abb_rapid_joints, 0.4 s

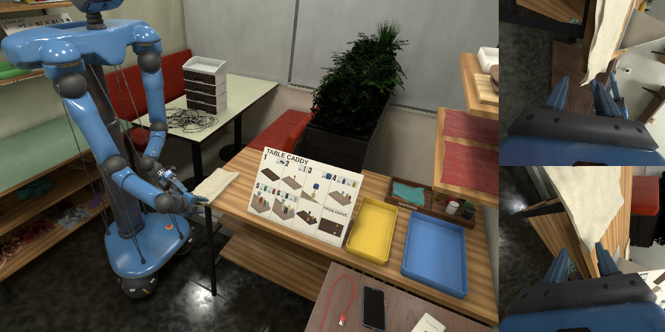R joints 7 22 68 55 -86 2, 600 -99 13, 17 80 -57, 11 56 82, 50. L joints -57 -1 93 -57 -63 -18, 464 -76 7, 88 0 -48, 48 1 88, 50. Torso joints 721. Base. Camera 1253 -887 915, -39 73 -56, 88 48 2
T_ROB_R: MoveAbsJ [7.4,21.6,67.7,55.1,-85.6,1.8], vmax, fine, tool0;
T_ROB_R: g_MoveTo 49.7;
T_ROB_L: MoveAbsJ [-57.3,-1.3,92.9,-56.7,-62.7,-18.0], vmax, fine, tool0;
T_ROB_L: g_MoveTo 49.5;
Set_torso [721.4];
Set_base [0.0,0.0,0.0];

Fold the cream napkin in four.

T_ROB_R: MoveAbsJ [5.1,21.6,66.6,55.0,-83.1,2.2], vmax, fine, tool0;
T_ROB_L: MoveAbsJ [-55.0,0.6,87.9,-60.8,-58.1,-15.1], vmax, fine, tool0;
T_ROB_L: g_MoveTo 43.5;
Set_base [0.0,-0.1,0.0];
